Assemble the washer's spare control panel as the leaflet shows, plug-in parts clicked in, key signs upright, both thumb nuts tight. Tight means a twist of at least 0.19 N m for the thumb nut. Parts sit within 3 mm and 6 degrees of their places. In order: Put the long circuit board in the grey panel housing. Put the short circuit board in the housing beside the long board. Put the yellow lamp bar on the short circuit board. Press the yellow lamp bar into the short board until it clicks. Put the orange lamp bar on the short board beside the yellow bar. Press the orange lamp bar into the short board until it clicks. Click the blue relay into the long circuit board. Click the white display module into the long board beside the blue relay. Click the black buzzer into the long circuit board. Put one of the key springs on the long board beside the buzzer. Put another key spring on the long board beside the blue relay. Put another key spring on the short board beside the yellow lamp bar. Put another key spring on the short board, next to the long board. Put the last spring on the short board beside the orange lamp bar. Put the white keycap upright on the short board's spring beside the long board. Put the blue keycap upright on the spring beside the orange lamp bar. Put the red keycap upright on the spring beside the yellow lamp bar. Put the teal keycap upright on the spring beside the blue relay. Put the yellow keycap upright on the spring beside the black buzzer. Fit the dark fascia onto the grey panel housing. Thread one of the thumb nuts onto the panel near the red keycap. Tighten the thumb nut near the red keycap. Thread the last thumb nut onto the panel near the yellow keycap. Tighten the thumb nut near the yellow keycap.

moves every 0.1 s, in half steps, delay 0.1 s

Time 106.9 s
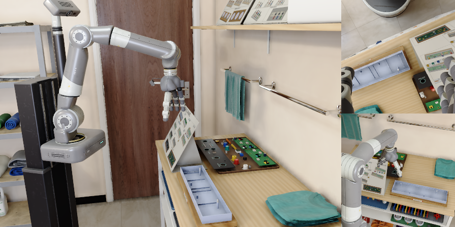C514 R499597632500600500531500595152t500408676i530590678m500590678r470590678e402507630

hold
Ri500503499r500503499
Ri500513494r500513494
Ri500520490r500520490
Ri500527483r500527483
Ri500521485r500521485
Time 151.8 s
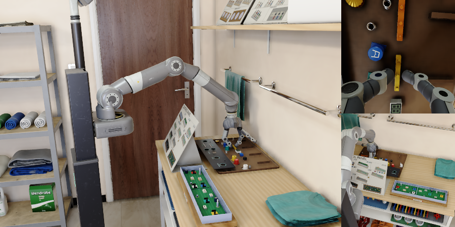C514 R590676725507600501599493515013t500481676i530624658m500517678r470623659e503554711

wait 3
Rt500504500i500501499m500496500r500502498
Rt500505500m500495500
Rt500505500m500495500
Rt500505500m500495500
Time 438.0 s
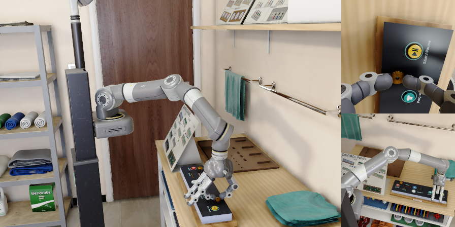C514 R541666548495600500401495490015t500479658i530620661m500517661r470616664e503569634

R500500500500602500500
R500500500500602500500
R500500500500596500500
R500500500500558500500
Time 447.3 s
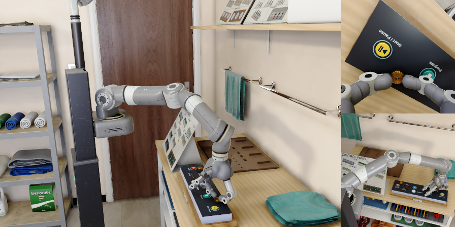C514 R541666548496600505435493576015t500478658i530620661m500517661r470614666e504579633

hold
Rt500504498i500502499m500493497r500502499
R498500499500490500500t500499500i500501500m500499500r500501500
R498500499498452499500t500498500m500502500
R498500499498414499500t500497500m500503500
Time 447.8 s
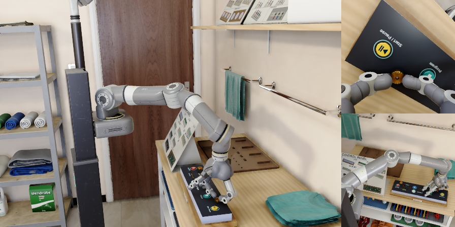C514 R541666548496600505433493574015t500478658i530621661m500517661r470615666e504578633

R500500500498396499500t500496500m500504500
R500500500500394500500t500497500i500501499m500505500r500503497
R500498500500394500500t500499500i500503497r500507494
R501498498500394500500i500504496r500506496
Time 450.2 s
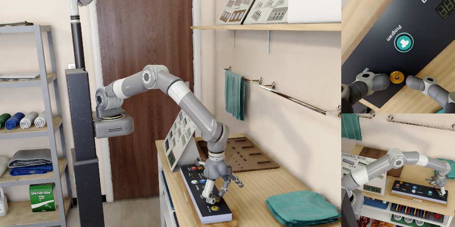C514 R541666548503600503567495574025t500475658i530624657m500523660r470625657e483553613

R498500499502398501500
R500500500500408500500
R500500500500448500500
hold
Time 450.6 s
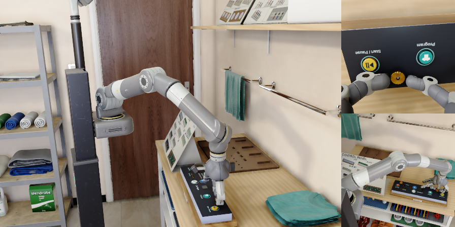C514 R541666548500600505492495600025t500475658i530624657m500523660r470625657e480555609

R500500500500500500500
hold
Rt500505500m500495500
hold
R500500500500502500500m500495500
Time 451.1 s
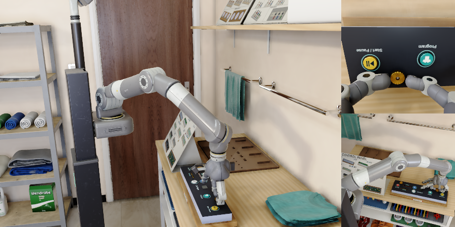C514 R541666548499600505490495599023t500476658i530624657m500522660r470625657e480555609

Rt500503500m500495500
Rt500498500m500499500
R499500502500502500500t500505497i500497503m500490495r500496503
Rt500511493i500493506m500481488r500493506
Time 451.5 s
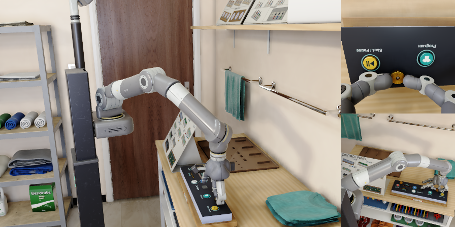C514 R541666548499600505491495599017t500478658i530624657m500518660r470625657e480555609

R500500500t500515491i500493506m500476484r500493506
Ri500492506r500492506
Rt500516491i500492506m500474484r500492506
Ri500492506r500492506
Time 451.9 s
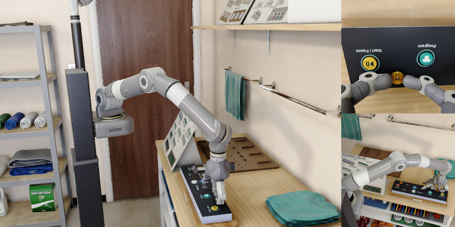C514 R541666548499600505492495600016t500479658i530616664m500518660r470615664e480555609

Ri500510492r500510492
Ri500512491r500514489
Ri500509492
Ri500505495
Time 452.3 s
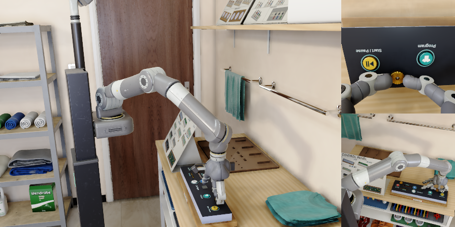C514 R541666548499600505492495600016t500479658i530622660m500518660r470623658e480555609

Ri500505495
Ri500505495r500501499
Ri500505495
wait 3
R500500500500544500500
R500500500500590500500
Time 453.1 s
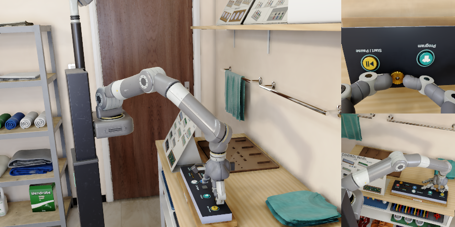C514 R541666548500600505497495600016t500479658i530621661m500518660r470626656e480555609

R500500500500604500500e516490518
R500500500500604500500
R500500500500602500500
R501500498500602500500
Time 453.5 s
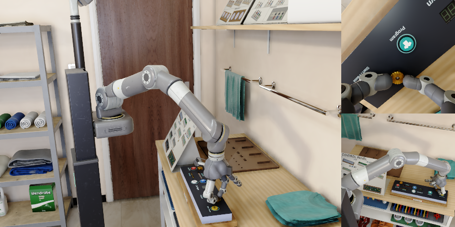C514 R541666548503600504570495572016t500479658i530621661m500518660r470626656e482553613

R501500498500602500500
R501500498500602500500
R501500498500604500500
R501500498500604500500
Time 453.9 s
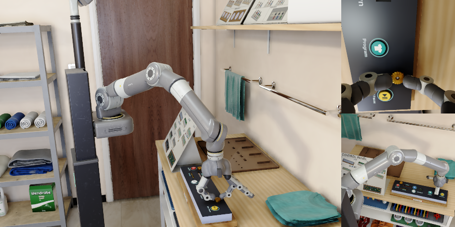C514 R541666548505600500600495499016t500479658i530621661m500518660r470626656e486551618

R501500498500602500500e531510534
R499500497500602500500
R499502497497602501500
R499502497497602501500
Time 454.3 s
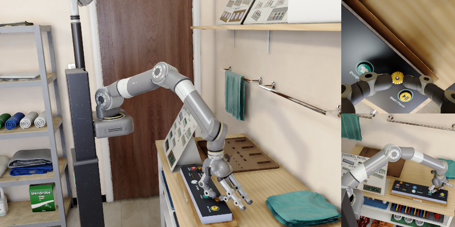C514 R541666547504600497568495427016t500479658i530621661m500518661r470626656e493553625

R499500497500602500500
R498500499500598500500
R498500499500580500500
R498500499500560500500
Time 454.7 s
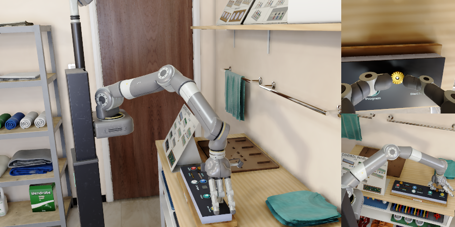C514 R541666547500600495499495400016t500479658i530621661m500518661r470626656e498558631

R498500499500552500500
R498500499499550502500
R498500499499550502500
R498500499498550499500
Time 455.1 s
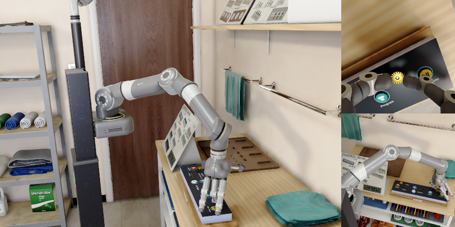C514 R541666547497600496458495409016t500479658i530621661m500518661r470626656e500562632

R498500499498550499500
R498500499500550500500
R498500499500550500500
R498500499500550500500
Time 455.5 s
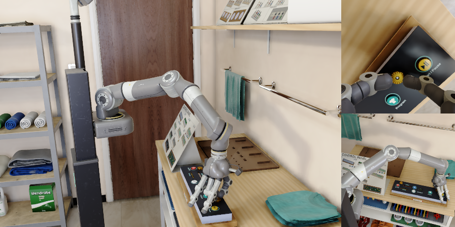C514 R541666547496600497426495432016t500479658i530621661m500518661r470626656e502565633

R498500499499550502500
R498500499499550502500
R500500500500550500500
R499500502500548500500e506520501
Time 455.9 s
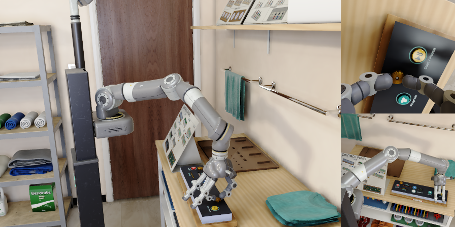C514 R541666547495600498406495466015t500479658i530621661m500517661r470626656e503568634

R499500502500536500500
R500500500500524500500
R500500500500518500500
R500500500500516500500
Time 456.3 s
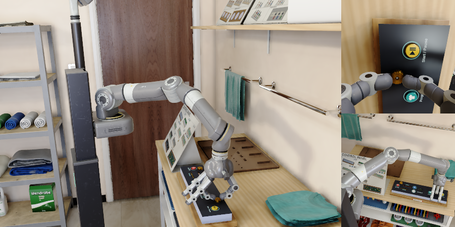C514 R541666547495600500401495490015t500479658i530621661m500517661r470626656e503571634

R500500500500518500500
R500500500500520500500
R500500500500494500500
hold
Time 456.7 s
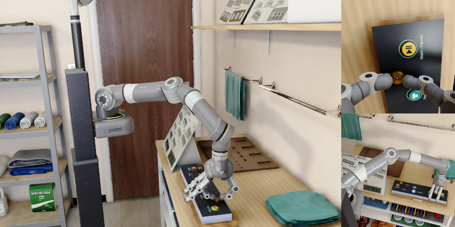C514 R541666547495600500400495500015t500479658i530621661m500517661r470626656e503572634

hold
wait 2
Rt500510495i500503497m500484491
Rt500502499i500501499m500497499
Rt500499500i500501500m500501500r500501500
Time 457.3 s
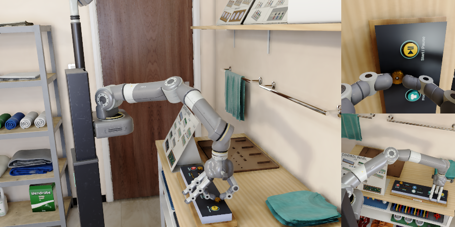C514 R541666547495600500400495496015t500479658i530620661m500517661r470626656e503572634

Rt500497500m500503500r500501500
Rt500496500m500504500r500501500
Rt500496500i500502498m500506500r500499501
Ri500503498
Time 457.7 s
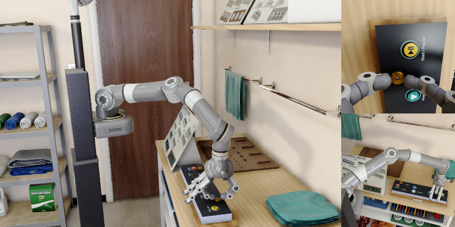C514 R541666547495600500400495495021t500476658i530620661m500520661r470625657e503572634

Rt500499500i500503497
Ri500503498
Rm500500499
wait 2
R500494500
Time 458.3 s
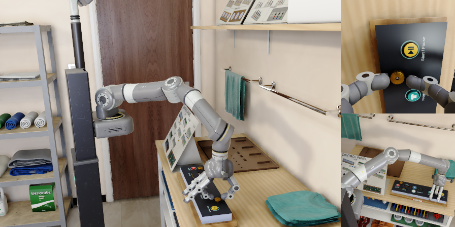C514 R541666547495600500400495495026t500474658i530625657m500523660r470625657e503572634

R500482500
R494468499
R475452497501500498500
R458442496500500496500
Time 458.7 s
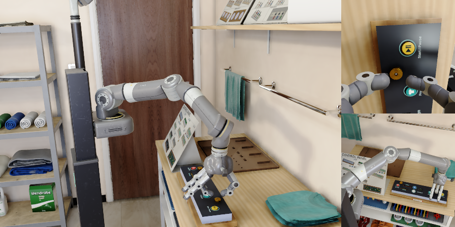C514 R540661547495600500400495495026t500474658i530625657m500523660r470625657e503569634

R446438493500500496500
R444444492501500498500
R451454493501500498500
R462464496501500498500
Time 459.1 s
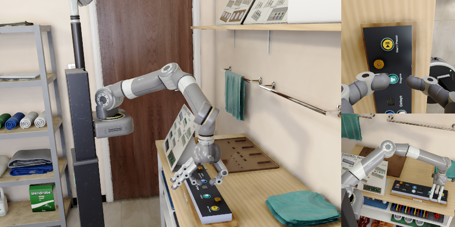C514 R528648546499600500400499495026t500474658i530625657m500523660r470625657e501556637

R473472497
R482480496500500500500
R488488497
R494494499
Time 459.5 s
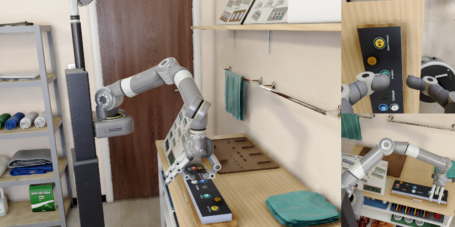C514 R523643545500600500400500495026t500474658i530625657m500523660r470625657e499550638

R497498501
hold
hold
hold
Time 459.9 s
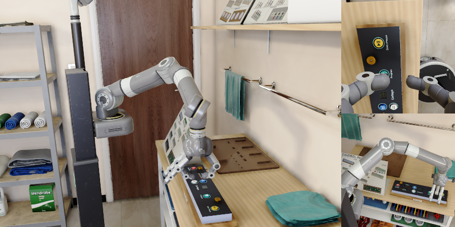C514 R522642545500600500400500495026t500474658i530625657m500523660r470625657e498549638

hold
hold
hold
hold
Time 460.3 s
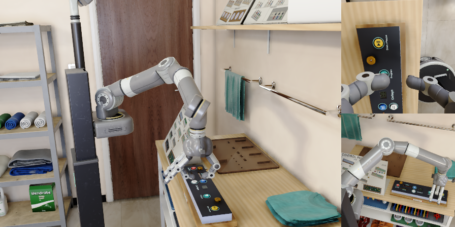C514 R522642545500600500400500495026t500474658i530625657m500523660r470625657e498549638

done
